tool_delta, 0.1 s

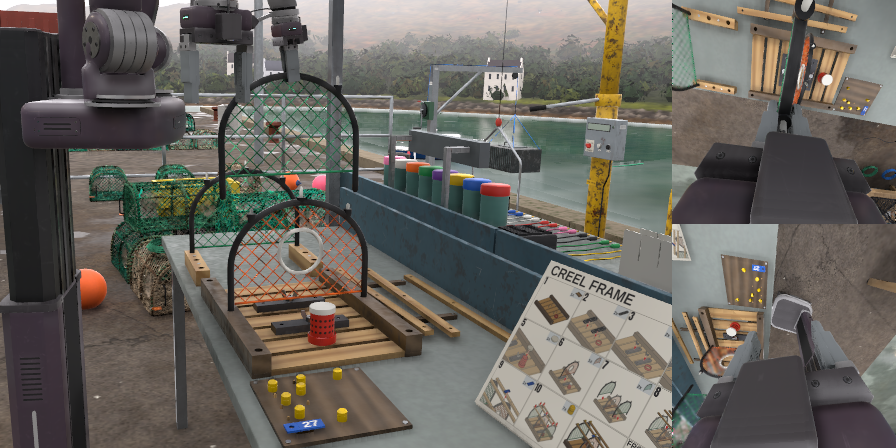R -176 30 1031, 0 100 0, -79 0 -62, 74. L -105 2 1656, 12 99 6, 35 2 -94, 20. Base. Camera 591, 0 21 98, 100 -2 0

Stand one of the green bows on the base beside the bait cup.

R500500500 L502562495499500500480 B500500500
